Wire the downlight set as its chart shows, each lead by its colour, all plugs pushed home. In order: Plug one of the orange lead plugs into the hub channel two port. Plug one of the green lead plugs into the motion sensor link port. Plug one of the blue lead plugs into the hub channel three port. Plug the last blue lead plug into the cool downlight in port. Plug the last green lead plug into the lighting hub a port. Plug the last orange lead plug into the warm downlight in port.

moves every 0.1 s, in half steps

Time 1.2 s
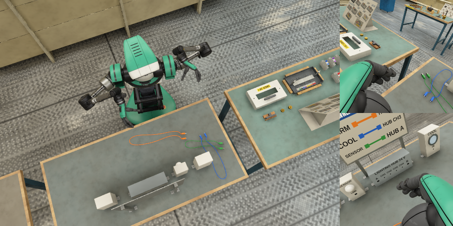C568 R437911404576562480466512407096t515488623i521606624m504606625r487607622l472604602e344933443 L532906475493566425401502510096t515512623i521394624m504394625r487393622l472396602e563928553

hold
R499494503 L499494503
R500480504e502484504 L500480504e497482511
R498462505497500499500e502468508 L498464505497500499500e494464519
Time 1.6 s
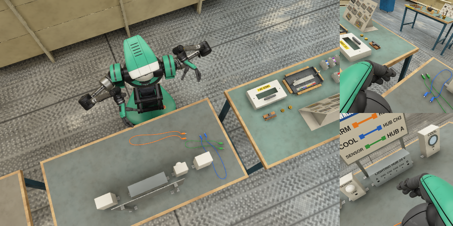C568 R437908404576562480466512407096t515488623i521606624m504606625r487607622l472604602e345932443 L532903476493566425401502510096t515512623i521394624m504394625r487393622l472396602e562926554

R498446505e504456512 L499450507e492446527
R498440505e506450511 L498444505e490436528
R499446503e504450512 L499448503e492438523
R500458500e500456513 L499458498e495446516
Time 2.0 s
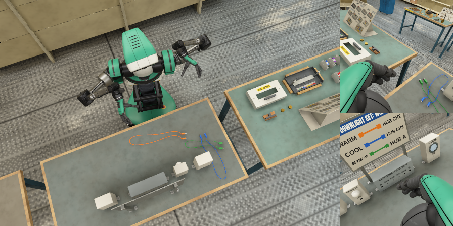C568 R437897405576562479466511407096t515488623i521606624m504606625r487607622l472604602e345922446 L532892477494565425401502510096t515512623i521394624m504394625r487393622l472396602e560914560

R501464497e499458514 L499462498e499450514
R501458497e499454514 L499458498e497446515
R500456500e500454513 L500454500e497444515
R500460500e500454513 L500458500e496446514
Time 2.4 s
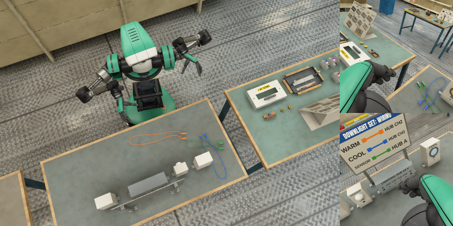C568 R437888405576562479466511407096t515488623i521606624m504606625r487607622l472604602e345913449 L532883476494565425401502510096t515512623i521394624m504394625r487393622l472396602e560903563

R501462497e499456512 L501460497e496448514
R500464496e501458511 L502462495e496448514
R500470496503500501500e499462512 L502468495503500501500e499450512
R501482497e498472510 L501480497e499464507
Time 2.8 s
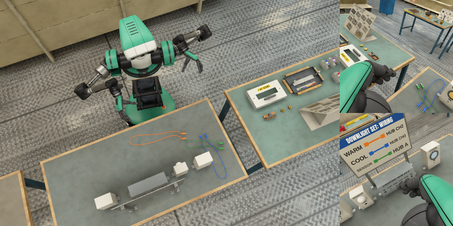C568 R437881404576562480466512407096t515488623i521606624m504606625r487607622l472604602e345904451 L532876476493566425401502510096t515512623i521394624m504394625r487393622l472396602e559892566

R501496497 L499494498
R501504497
hold
hold
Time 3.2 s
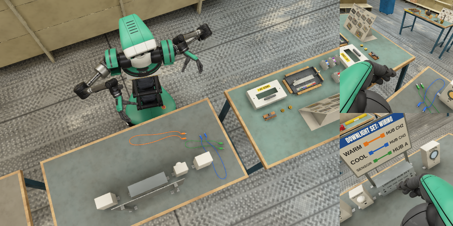C568 R437882403576562480466512407096t515488623i521606624m504606625r487607622l472604602e345903452 L532876475493566426401502510096t515512623i521394624m504394625r487393622l472396602e559890566

hold
B501502502
B506510507
B513522514
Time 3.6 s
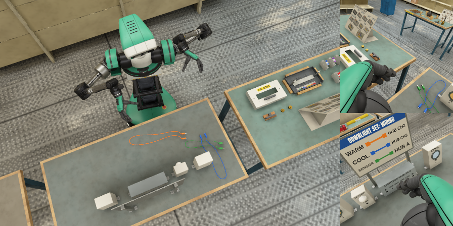C568 R440881403576562481467512406096t515488623i521606624m504606625r487607622l472604602e347903450 L534875476495566425400502509096t515512623i521394624m504394625r487393622l472396602e560890567

B519535521
B524545528
B528552533
B530555535
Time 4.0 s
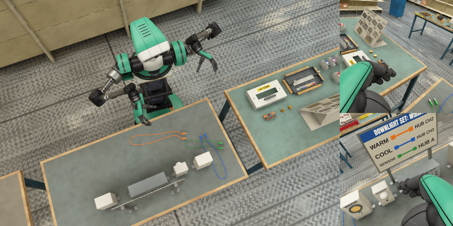C568 R473881397577562487475512404096t515488623i521606624m504606625r487607622l472604602e372903438 L561876477501566425400502501096t515512623i521394624m504394625r487393622l472396602e576890570

B530555535
B528552533
B525546530
B520536524
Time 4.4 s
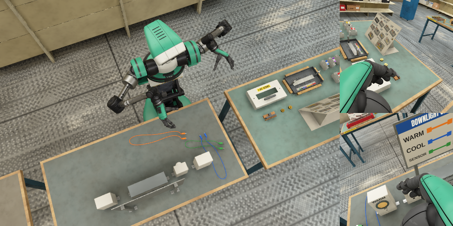C568 R508881394578563495483512402096t515488623i521606624m504606625r487607622l472604602e405903425 L588876482507566426400501492096t515512623i521394624m504394625r487393622l472396602e595890576

B514524516
B507512507
hold
hold
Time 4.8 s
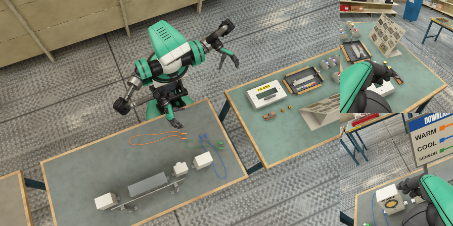C568 R515881394578562496485512402096t515488623i521606624m504606625r487607622l472604602e415903422 L593876483509566426401502490096t515512623i521394624m504394625r487393622l472396602e601890578

hold
hold
hold
hold
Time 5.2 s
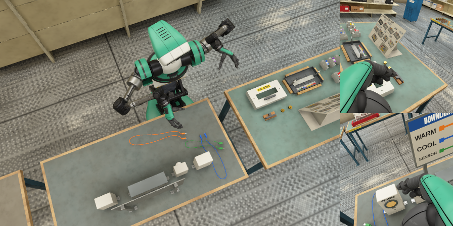C568 R515881394578562496485512402096t515488623i521606624m504606625r487607622l472604602e415903422 L594876483509566426401502490096t515512623i521394624m504394625r487393622l472396602e601890578

hold
hold
hold
hold
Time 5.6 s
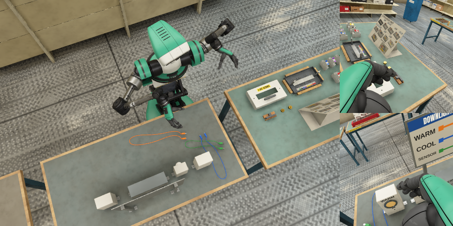C568 R515881394578562496485512402096t515488623i521606624m504606625r487607622l472604602e415903422 L593876483509566426401502490096t515512623i521394624m504394625r487393622l472396602e601890578

Rm500499500
Ri498500500m500488501r500494501l500499500
Ri496500500m500457488r500467498l502482507
Ri495500500m501443464r502439474l505451500
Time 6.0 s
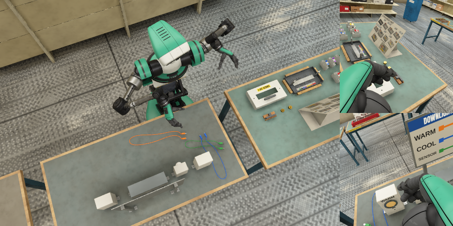C568 R515881394578562496485512402087t515488623i518605624m504574620r487583622l473592607e415903422 L593876483509566426401502490096t515512623i521394624m504394625r487393622l472396602e601890578

Rm502458455r502446453l507438474
Ri498500500m502482467r504472453l505458454
Rm501496486r502494474l503487462
Rm500498493r500499492l501500483
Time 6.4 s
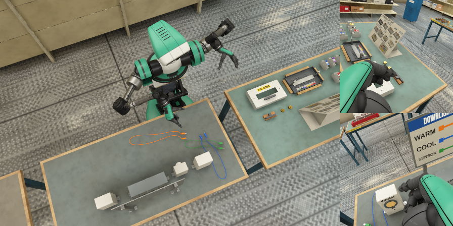C568 R515881394578562496485512402072t515488623i515605624m506544578r490540571l478539564e415903422 L593876483509566426401502490096t515512623i521394624m504394625r487393622l472396602e601890578

Rr500500494l501500494
R500500500l500500496
R504504503504498498500l500500498
R511512508510496493500l500500499
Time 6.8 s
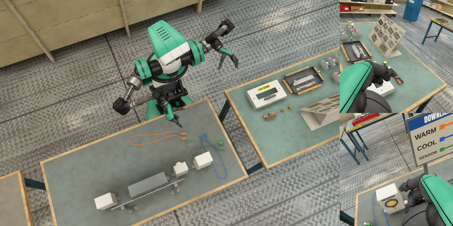C568 R515882394579562498486514402072t515488623i515606624m506543575r490540566l479539560e415903422 L593876483509566426401502490096t515512623i521394624m504394625r487393622l472396602e601890578

R518522513517492489500
R524530519526488484500e488518504
R527534526534486478500e483522507
R529538534544486472500e484526508
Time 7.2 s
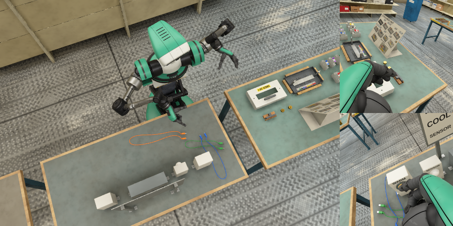C568 R521888399586549515497534406072t515488623i515606624m506543575r490540566l479539560e413907422 L593876483509566426401502490096t515512623i521394624m504394625r487393622l472396602e601890578

R533538541555486467500e481536510
R532534544564486462500e480536513
R528530544574490456500e475542518
R523520540586494453500e468544521
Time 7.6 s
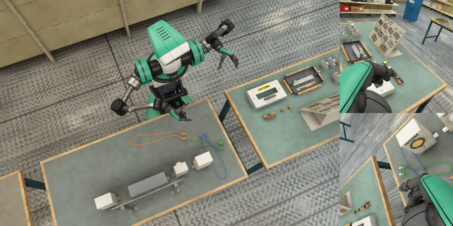C568 R528893409592511537519571432072t515488623i515606624m506543575r490540566l479539560e409914425 L593876483509566426401502490096t515512623i521394624m504394625r487393622l472396602e601890578

R515512528596500450500e468544526
R506506511606506449500e467544528
R495504487617512447500e466540534
R483512459625520450500e463538537
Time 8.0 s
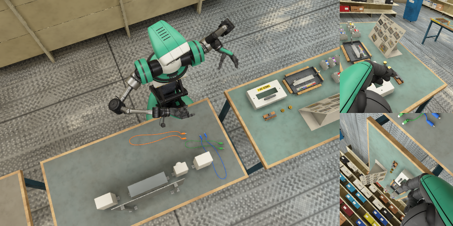C568 R528892409587453517548588495072t515488623i515606624m506543575r490540566l479539560e402923431 L593876483509566426401502490096t515512623i521394624m504394625r487393622l472396602e601890578

R470526430633530453500e462532540
R458554407640538456500e462528543
R444590389643546459500e462524545
R429632386643554463500
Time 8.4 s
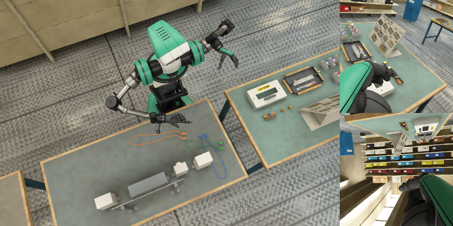C568 R518905386563451441577543547072t515488623i515606624m506543575r490540566l479539560e395928439 L593876483509566426401502490096t515512623i521394624m504394625r487393622l472396602e601890578

R412676397644562469500
R397706421644570476500
R401706450640572474500e478508532
R429666476632572458500e502534517
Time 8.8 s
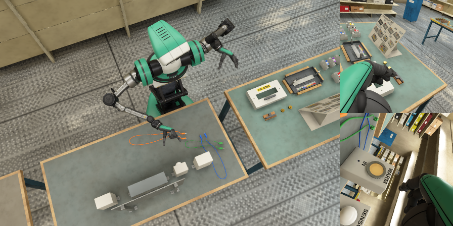C568 R497948370520527406598486517072t515488623i515606624m506543575r490540566l479539560e388930447 L593876483509566426401502490096t515512623i521394624m504394625r487393622l472396602e601890578

R468618494620570444500e522550502
R494584505605568438500e534554491
R508568516595564441500e538554491
R516558526588562445500e542554494
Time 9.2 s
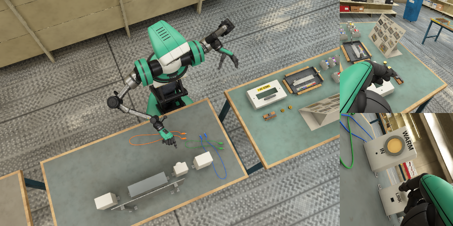C568 R495968373508581442577458451072t515488623i515606624m506543575r490540566l479539560e394940447 L593876483509566426401502490096t515512623i521394624m504394625r487393622l472396602e601891577

R524542528579558447500e544548493
R531530529568552453500e545544492
R536516526559546458500e545540492
R536506526553542463500e545534492
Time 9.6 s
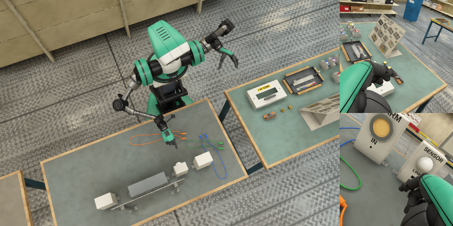C568 R502974380524595480539472412072t515488623i515606624m506543575r490540566l479539560e403950446 L593876483509566426401502490096t515512623i521394624m504394625r487393622l472396602e601890578

R534504525547538469500e541530492
R530502523539532475500e537524494
R526500520533526481500e531518495
R520498517527520486500
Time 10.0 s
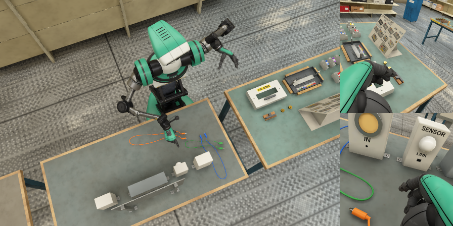C568 R509974386538592499515493401072t515488623i515606624m506543575r490540566l479539560e410955444 L593876483509566426401502490096t515512623i521394624m504394625r487393622l472396602e601890578

R514500513519514490500
R508500507512510493500
hold
hold
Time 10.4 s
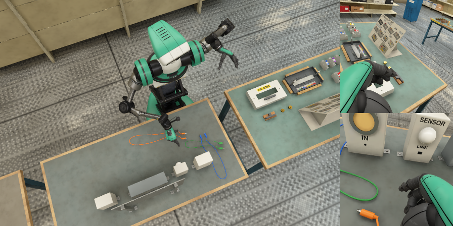C568 R511975387542591504509500400072t515488623i515606624m506543575r490540566l479539560e413957444 L593876483509566426401502490096t515512623i521394624m504394625r487393622l472396602e601890578

R500492500
R501460502t500506502i500495502
R501436502t500511502i500489502
R501482502t500511501i500489501
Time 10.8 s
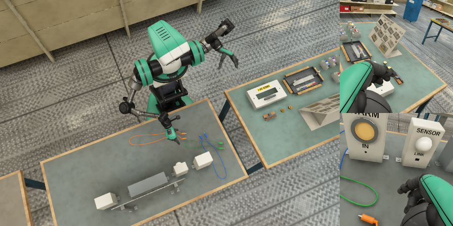C568 R511966387542591503509500400059t515496625i515597626m506543575r490540566l479539560e414955442 L593876483509566426401502490096t515512623i521394624m504394625r487393622l472396602e601890578

R500544500t500510499i500488496
R500556500t500508495i500490491
R500524500t500510490i500488484
Rt501512483i501489486
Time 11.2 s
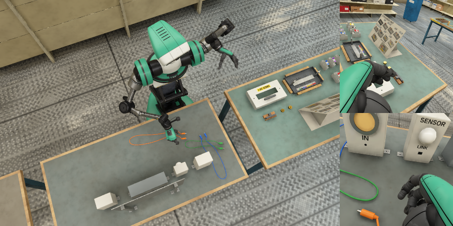C568 R511974387542591504509500400037t516509618i516580613m506543575r490540566l479539560e414957444 L593876483509566426401502490096t515512623i521394624m504394625r487393622l472396602e601890578

Rt500510487i501490492
Rt500511492i501490498
Rt501510497i501495499
Rt501505499i501495500
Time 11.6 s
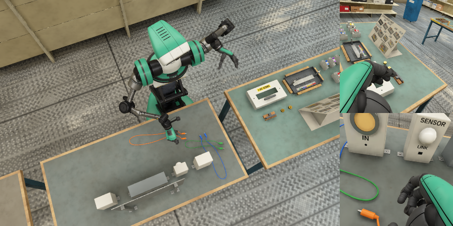C568 R511974387542591504509500400019t517523607i517570608m506543575r490540566l479539560e414957445 L593876483509566426401502490096t515512623i521394624m504394625r487393622l472396602e601890578

Ri500496500
R507506501503498501500t500504500i500495500
R524518503507498501500t499500500i500497499m500500499e521502489
R539528505513498502500t500506498i501491497m501500498r500500498l500501498
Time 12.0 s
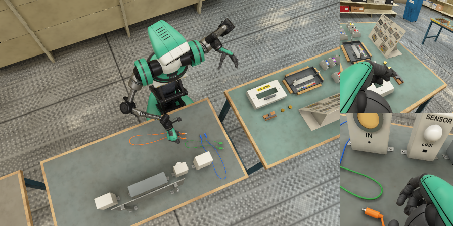C568 R514977388542591507510503401014t517525606i517565607m506543574r490540566l479539559e415957444 L593876483509566426401502490096t515512623i521394624m504394625r487393622l472396602e601890578

R545530504514498501500t500502500i500499500m500501500r500500501l500501500
R540530504512498501500t501503500r500500501l500500501
R531530504t501503499i500498499m500501500r500501500l501500500
R517526502t501500500i500501500m500500501r500501500l500499500
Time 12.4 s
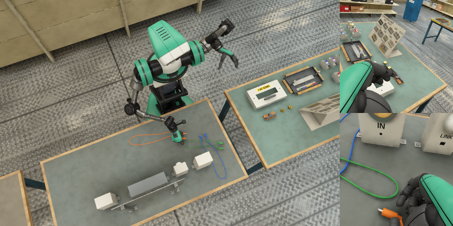C568 R521983389541590514511510401008t518530605i518562607m506544574r490540566l479539559e423960442 L593876483509566426401502490096t515512623i521394624m504394625r487393622l472396602e601890578

R507514501500500500500t500500501
Rm500500501r500500501
R500498500
hold
R498502501
R498508501
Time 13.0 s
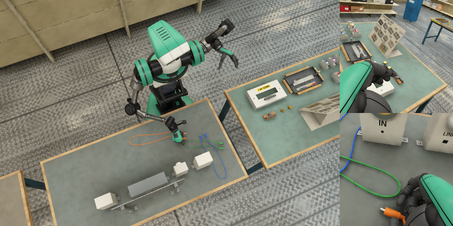C568 R522985389541590514511510401010t517529607i518565607m506544575r490541566l478539559e424960442 L593876483509566426401502490096t515512623i521394624m504394625r487393622l472396602e601890578

R498514501
R498516501
R498514501
hold
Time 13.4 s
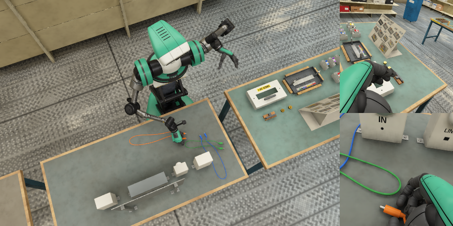C568 R522987389541590514511510401010t518529607i518565607m506544575r490541566l478539559e424961443 L593876483509566426401502490096t515512623i521394624m504394625r487393622l472396602e601890578

hold
Rt499505500i500496501
hold
Rt499505500i501495500
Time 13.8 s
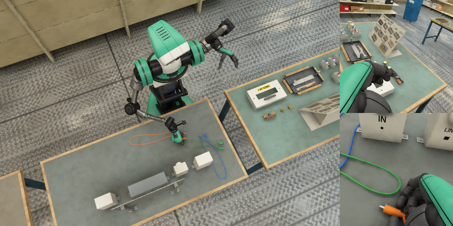C568 R521987389541590514511511401006t519532607i518562608m506544575r490541566l478539559e424961443 L593876483509566426401502490096t515512623i521394624m504394625r487393622l472396602e601890578

Ri501494500
Ri501495500
Rt498501500i500495500
Rt499499499i500499499m500500499
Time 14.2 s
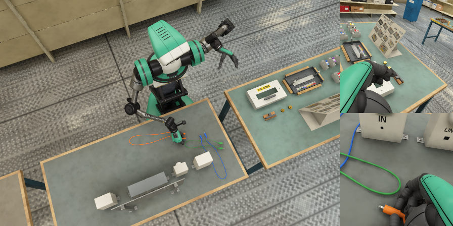C568 R521987389541590514511510401001t519534607i519557608m506544575r490541566l478539559e424961443 L593876483509566426401502490096t515512623i521394624m504394625r487393622l472396602e601890578

Rt499502498i500497498m500500498r500500498l501501499
Rm500500497r500500497l501501498
Rt500504499i501496499m500500497l501500497
Ri501495498m500500497r500500497l500500497
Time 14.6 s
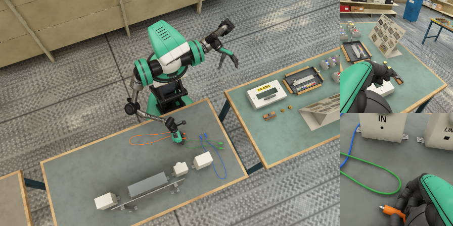C568 R522987389541590514511510401001t519534606i519556608m506544572r490541564l479539557e424961443 L593876483509566426401502490096t515512623i521394624m504394625r487393622l472396602e601890578

Rt500505498i501494498m500500497r500500497
Ri501494497m500500497r500500497l500501498
R500500500t500506497m500500497r500500497l500501498
R500492500
